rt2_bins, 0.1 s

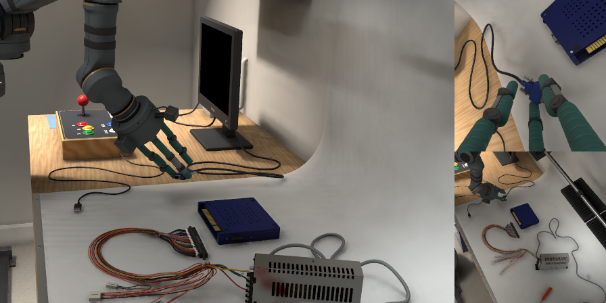R 583 59 81, 56 35 -75, 43 -90 -10, 39. Base. Camera 653 -1263 563, 2 95 -31, 100 -1 4

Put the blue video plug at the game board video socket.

0 128 132 130 118 119 151 186 128 128 128
